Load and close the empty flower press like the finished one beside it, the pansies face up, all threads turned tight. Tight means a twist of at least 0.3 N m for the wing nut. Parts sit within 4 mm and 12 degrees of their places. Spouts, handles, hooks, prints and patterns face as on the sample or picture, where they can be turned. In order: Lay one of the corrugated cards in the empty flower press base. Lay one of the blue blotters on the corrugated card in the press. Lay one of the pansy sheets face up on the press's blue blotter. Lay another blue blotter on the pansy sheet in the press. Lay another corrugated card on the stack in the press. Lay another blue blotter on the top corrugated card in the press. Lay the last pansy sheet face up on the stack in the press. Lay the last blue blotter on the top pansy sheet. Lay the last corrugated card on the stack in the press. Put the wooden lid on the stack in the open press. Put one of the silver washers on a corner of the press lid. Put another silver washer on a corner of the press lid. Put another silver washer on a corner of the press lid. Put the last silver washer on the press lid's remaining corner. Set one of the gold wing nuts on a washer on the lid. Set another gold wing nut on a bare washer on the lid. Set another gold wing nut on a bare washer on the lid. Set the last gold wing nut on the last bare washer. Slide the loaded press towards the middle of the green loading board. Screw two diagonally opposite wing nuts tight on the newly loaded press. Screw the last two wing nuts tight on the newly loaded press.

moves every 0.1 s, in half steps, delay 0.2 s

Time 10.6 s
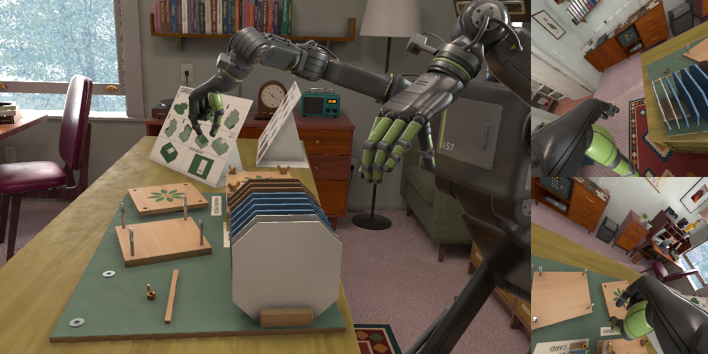C518 R466569529500600500406500535009t515530624i515564625m506544574r490540567l479539560e530531585 L550550420500600500591500541096t515512623i521394624m504394625r487393622l472396602e629547403

R470586501 L519418539500542500500e498450508
R475576501 L520418535500548500500e492454512
R479566501 L520422535500552500500e493450514
R482558500 L518430531499540502500e495454513
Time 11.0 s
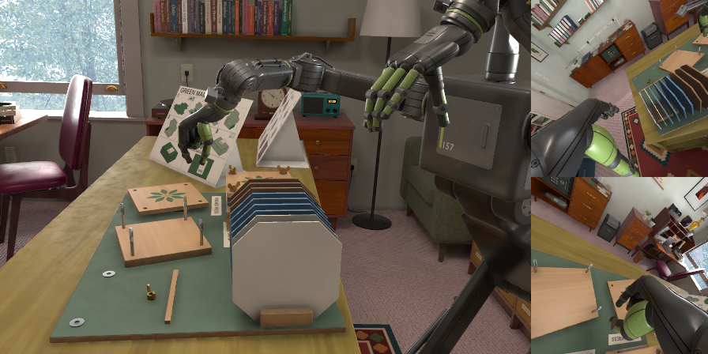C518 R460586529501600500406500535009t515530624i515564625m506544574r490540567l479539560e528537584 L553535427500600500598500517096t515512623i521394624m504394625r487393622l472396602e628539404

R485552499 L514442525500524500500e495462513
R491530500 L513448522500516500500e497460514
L512452520500514500500e497464514
L511468514
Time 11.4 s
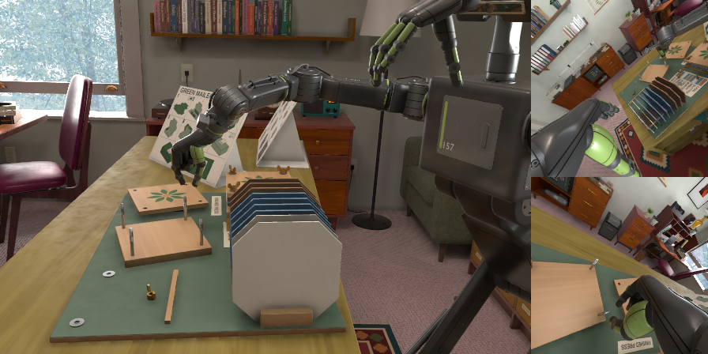C518 R455598528500600500406500535009t515530624i515564625m506544574r490540567l479539560e527543581 L557521433500600500600500491096t515512623i521394624m504394625r487393622l472396602e627529407

hold
L502498501
hold
hold
